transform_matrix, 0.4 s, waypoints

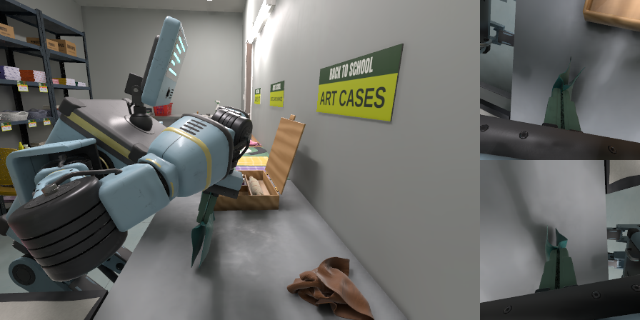R 400 -275 139, -29 3 -96, -95 -10 29, 3. L 378 -72 138, -27 -7 -96, 95 10 -28, 2. Base. Camera 495 -791 398, -3 97 -23, 100 3 2
right matrix: 0.085 -0.953 -0.292 0.400 -0.995 -0.098 0.030 -0.275 -0.057 0.287 -0.956 0.139; gripper: 0.003
left matrix: -0.114 0.955 -0.275 0.378 0.993 0.098 -0.072 -0.072 -0.042 -0.281 -0.959 0.138; gripper: 0.002
base: 0.000 0.000 0.000

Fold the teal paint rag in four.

right matrix: 0.078 -0.899 -0.430 0.429 -0.996 -0.089 0.007 -0.268 -0.045 0.428 -0.903 0.121; gripper: 0.006
left matrix: -0.120 0.901 -0.418 0.408 0.992 0.091 -0.089 -0.067 -0.042 -0.425 -0.904 0.122; gripper: 0.000
